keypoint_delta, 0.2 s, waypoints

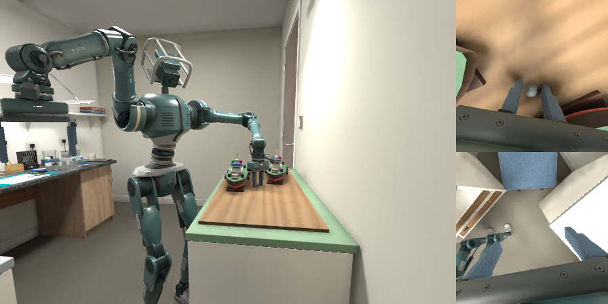R -437 65 480, 0 100 0, -62 0 -79, 110. L 152 303 1031, 0 100 0, -80 0 -60, 33. Base. Camera 330, 0 13 99, 100 0 0

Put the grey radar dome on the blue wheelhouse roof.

R500500500 L500500500525500518475500481 B500500500
